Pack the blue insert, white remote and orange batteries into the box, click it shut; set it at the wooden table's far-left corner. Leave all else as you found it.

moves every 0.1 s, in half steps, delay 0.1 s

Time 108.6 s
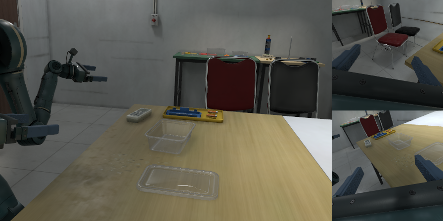C516 R431557417560518578580498440110e341597373 L424557603575514565560527425110e381600512

hold
R500496500 L500496500
R500482500e500482500 L500482500e500482500
R500466500e499464501 L500466500e499464499
R500454500e501454499 L500454500e501454501
R500448500e507456496 L500448500e504456507
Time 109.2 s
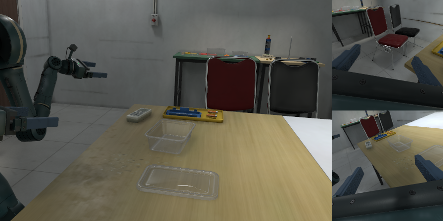C516 R431552417560518578580498440110e341593373 L424552603575514565560527425110e381596512

R500450500e506456497 L500448500e504458507
R500458500e500458500 L500456500e501458501
R500460500e499458501 L500462500e499458499
R500460500e499458501 L500462500e497458497
R500466500e494460503 L500468500e496460493
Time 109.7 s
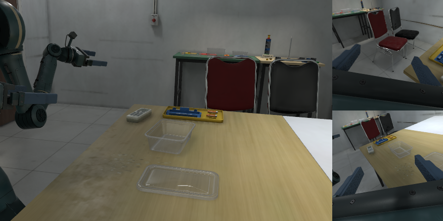C516 R431539417560518578580498440110e342581372 L424539603575514564560527424110e381584513

R500482500e490472504 L500482500e496470490
hold
hold
hold
hold
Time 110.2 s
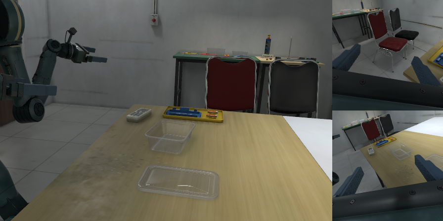C516 R431536417560518578580498440110e341575373 L424536603575514564560527424110e380578512

hold
B501501500
B504505499
B507510499
B511516498
B514520498
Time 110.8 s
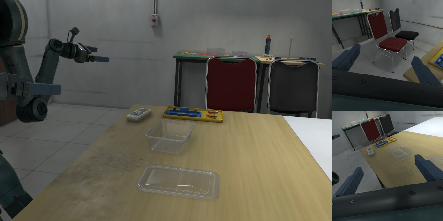C516 R434536419560518578580498440110e343575375 L427536605575514564560527424110e383578513

B517524497
B520528497
B522531497
B524534497
B525535496
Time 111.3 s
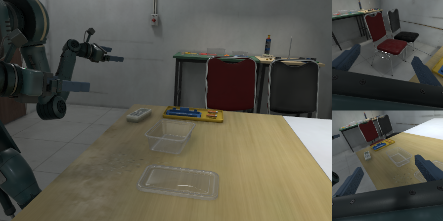C516 R447536429561518578579498439110e355575385 L443536615576514563559527424110e396578523

B526536496
B526537496
B526537496
B525535496
B524533496
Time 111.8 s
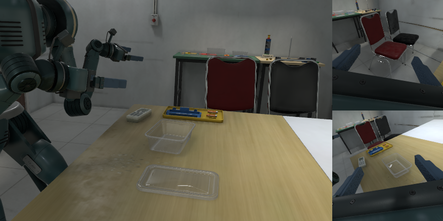C516 R466536443562518577578498437110e373575400 L464536629577514562558527423110e416578538

B522531496
B520528497
B517524498
B514519498
B510515498
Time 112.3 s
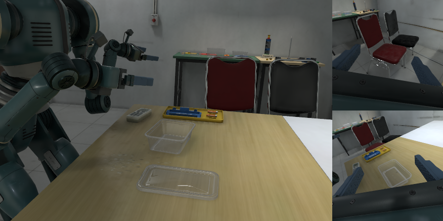C516 R480536453563518576577498437110e388575412 L481536639578514561557527422110e433578549

B507510499
B504505499
hold
hold
hold
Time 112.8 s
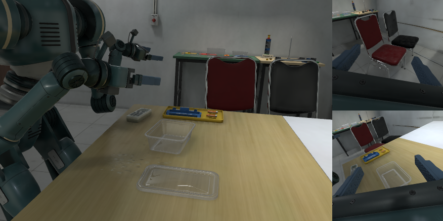C516 R484536455563518576577498436110e392575415 L485536642578514561556527422110e438578552

hold
hold
L499500501
L497498506503498503500
L495496511507494504500
L491494519512490508500
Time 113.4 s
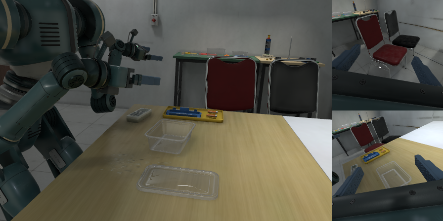C516 R484536455563518576577498436110e392575415 L485536642577514562557529423110e437578553

L485492527517486511500e489502509
L478486535523482514500e485504513
L474480539527478518500e485502516
L470472540532476522500e486502517
L467462540537474525500e485500519
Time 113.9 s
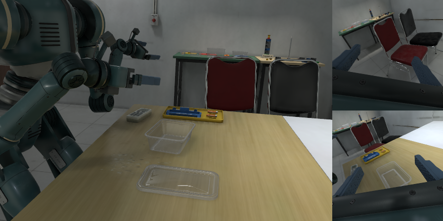C516 R484536455563518576577498436110e392575415 L480532651564509576563551441110e435579555

L466452539545472529500e481502520
L467442535552470533500e479502522
L467432526556468537500e479502525
L472420515562468539500e477500527
L483410500566470544500e475498529
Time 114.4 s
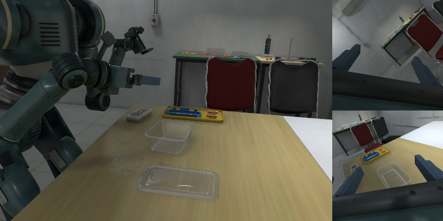C516 R484536455563518576577498436110e392575415 L470517660541486590552585490110e430579562

L494402483572470546500e474496530
L508400466576470550500e474496530
L526404447581472552500e473494532
L546412428583474554500e473492532
L563426411588476559500e471490533
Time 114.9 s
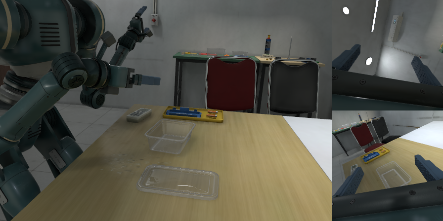C516 R484536455563518576577498436110e392575415 L473491651534442574503579561110e423578570

L579448396591478561500e471490533
L592476386591482561500
L602506381592484563500e473486535
L606528371599486564500e473482540
L605544352616490564500e477474556
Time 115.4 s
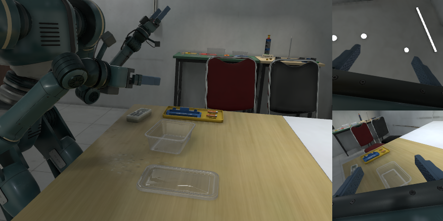C516 R484536455563518576577498436110e392575415 L497483621565428522463495593110e415575579

L592554334632494556500e486464570
L572570334640500547500e493456577
L550590352640506539500e499450576
L531610380634512533500e503448572
L515620409627516529500e507448565
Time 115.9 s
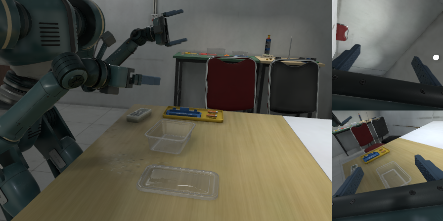C516 R484536455563518576577498436110e392575415 L517503580590480460486402517110e412566596

L500622439621518527500e510448556
L489618468612522524500e513450551
L483606489600524523500e512452545
L477592503590522522500e515454539
L475578515581522519500e515458534
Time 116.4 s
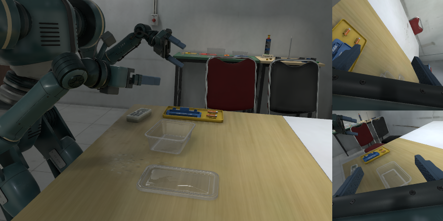C516 R484536455563518576577498436110e392575415 L515534569578547459499436423110e414552611

L474564522570520519500e515462528
L477550525560518518500e515466522
L479538525550516514500e512472517
L484526523538514512500e509478514
L486518517529510511500e509484511
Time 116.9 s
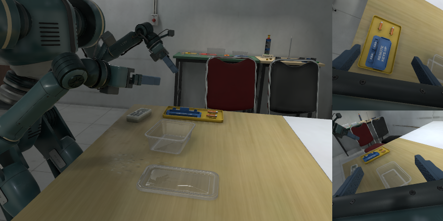C516 R484536455563518576577498436110e392575415 L509549575563576484489488401110e417543618

L492512512519506507500
L497506506509502503500
L499502501
L500500500500500500500
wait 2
R508514524494496503460 L521510509500510500460
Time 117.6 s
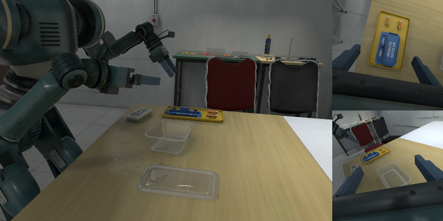C516 R484536455563518576577498436110e392575415 L508551577560580491485500401110e418540620

R517528552489494509460 L547520520500520500460
R525542576485490513462 L570530531500530500460
R526548588482488513500e552500524 L579538533500534500460
R526552594479488513500e555500533 L569552527500526500460
R522552596479488513500e555496535 L544564512501512499460
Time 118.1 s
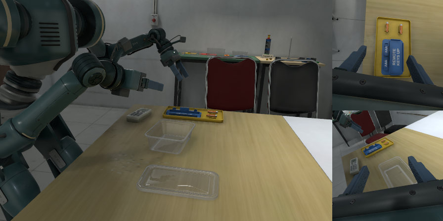C516 R488544470556531577581498442079e400575418 L521557583556580479466500406082e424537621

R511552596479488513500 L497560489501492499460
R498550598479488513500 L457550467500472500460
R487548598480490512500 L442548459500464500464
R476546595482490510500 L455548460500468500500
R463542594482490510500e513502551 L489544473500480500500
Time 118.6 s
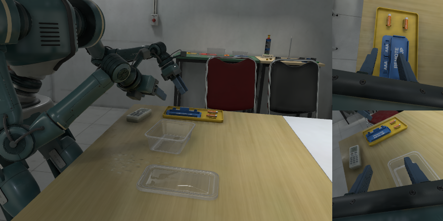C516 R490558497542551575587498451068e413574428 L519572579558580486476500403037e420542619

R454540592483490509500e507504554 L520538488
R450540590483490509500e504502551 L520524497
R449538589483490509500e506500552 L507508498
R447536590483490509500e517494541
R448536586485490507500e536484520
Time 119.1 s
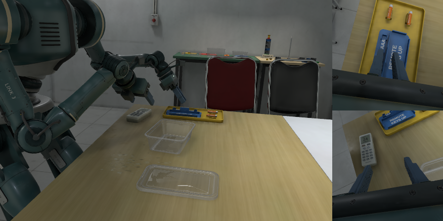C516 R479569522531566568592499460068e415574442 L520580575559580491485500401019e422545617

R458530570487492507500e540480510
R469522550492494506500e533482509
R482512527e520490505
R495504509499500501500e508496500
hold
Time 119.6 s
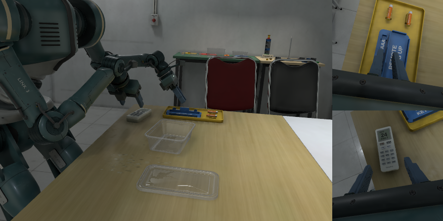C516 R469577538523575563594500466068e423570446 L520580575559580491485500401019e422545617

hold
L506516500
L510532498499502499500
L511534497
L507526498
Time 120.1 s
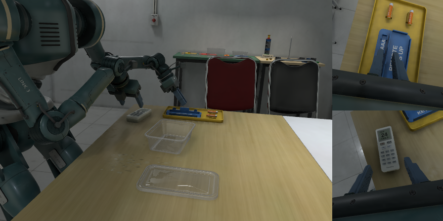C516 R469577538523575562594500466068e423570446 L521584575559580490484500401019e422546616

L504512498
L500504500
hold
L499500499501500499496
L500500500
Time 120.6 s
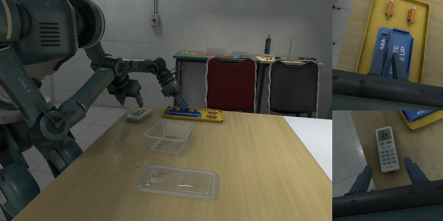C516 R469577538523575562594500466068e423570446 L522587575560579490484500401019e422548615

hold
hold
hold
L500500500499500501496
hold
